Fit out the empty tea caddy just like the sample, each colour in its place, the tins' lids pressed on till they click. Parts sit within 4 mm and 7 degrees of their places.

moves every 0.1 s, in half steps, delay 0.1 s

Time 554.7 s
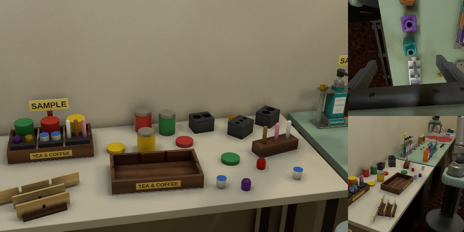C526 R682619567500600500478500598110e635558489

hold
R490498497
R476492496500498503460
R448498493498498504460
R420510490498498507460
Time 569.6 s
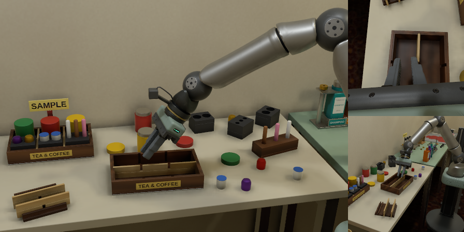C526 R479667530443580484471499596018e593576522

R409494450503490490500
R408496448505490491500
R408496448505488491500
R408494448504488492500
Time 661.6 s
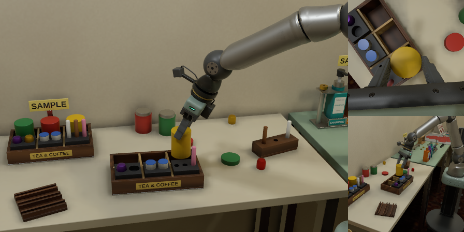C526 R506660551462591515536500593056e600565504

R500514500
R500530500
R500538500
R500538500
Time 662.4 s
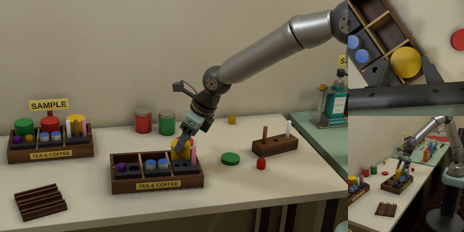C526 R506670550462591515536500593056e596568507

hold
R500500500
hold
hold
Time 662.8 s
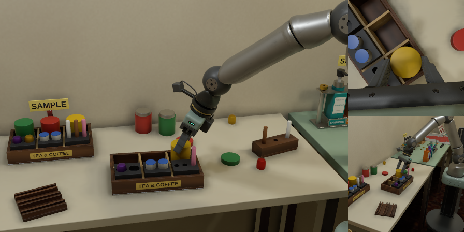C526 R506670550462591515536500593056e596568507

hold
R500500500500500500510
R500500500500500500509
hold
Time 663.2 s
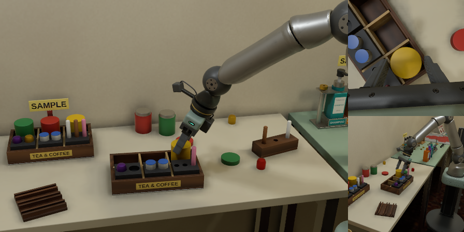C526 R506670550462591515536500593065e596568507

hold
hold
hold
R501476502499500498500
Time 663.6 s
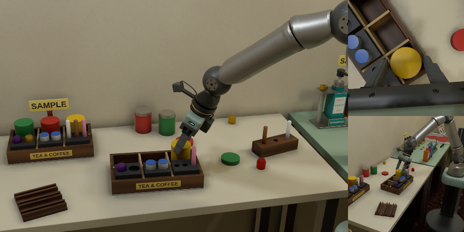C526 R506670550462591515536500593065e596568507

R507454502499500496500
R523454507498500494500
R541470513497500492511
R561502523497502492500
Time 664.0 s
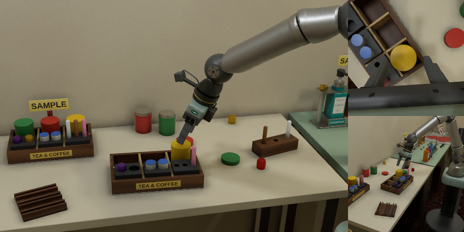C526 R510662552465593513536500593065e599566505

R577532526498502494500
R584548528498500494500
R585550530498500494500
R584550528497500492500
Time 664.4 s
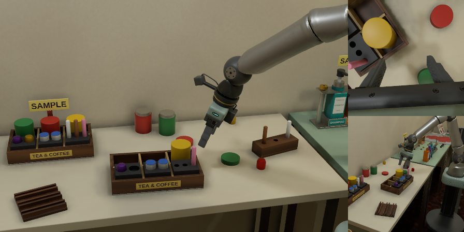C526 R527669557470595512537500593076e605564505

R581548528497500492500
R564538523498500494500
R544528516
R522514505
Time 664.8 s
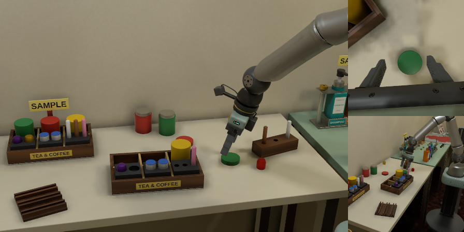C526 R543679563474596510537500593076e609565509

R507504502
hold
hold
R499520498
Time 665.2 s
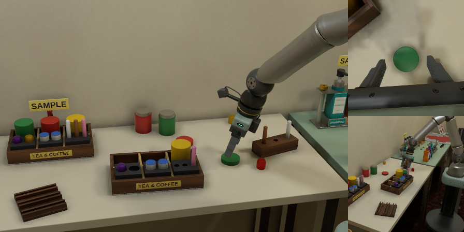C526 R544680563474596510537500593076e609565510

R499540498
R500544500
R500532500
R501518502
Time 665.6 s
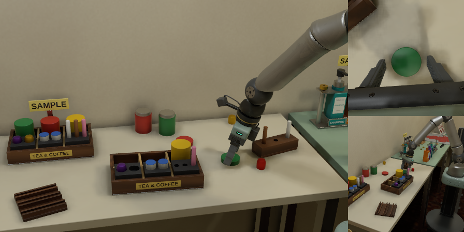C526 R544687563474596510537500593076e607567513

hold
hold
R500500500502500499470
hold
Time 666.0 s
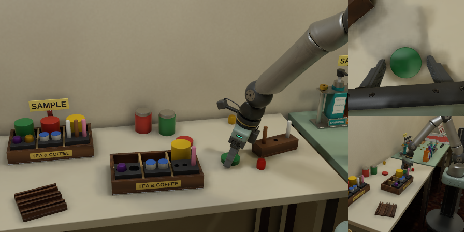C526 R544689563474596510537500593076e606568515

R499500498500500500500
hold
hold
hold
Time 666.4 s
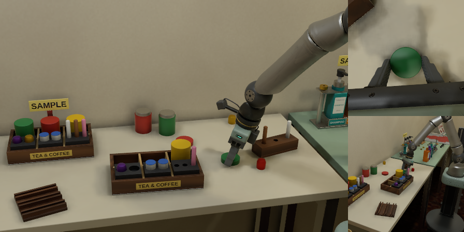C526 R544689563474596510537500593056e606568514

R487484513
R473468527
R452462543
R436460558e478520530
